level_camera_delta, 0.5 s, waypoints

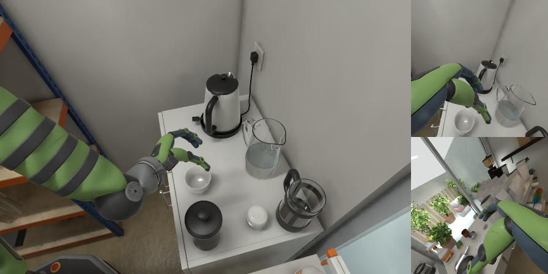R -352 335 -317, 72 45 53, 60 -2 -80, 118, tips 15 -28 141, 23 110 144, 6 110 144. L -35 491 328, 66 69 29, 31 11 -94, 58, tips 15 -5 146, 23 -78 144, 6 -78 144. Camera 752, -4 79 62, 100 4 0

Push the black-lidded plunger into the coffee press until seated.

R500500500500500500500 L465507372486550525501t500501500i500500500m500500500
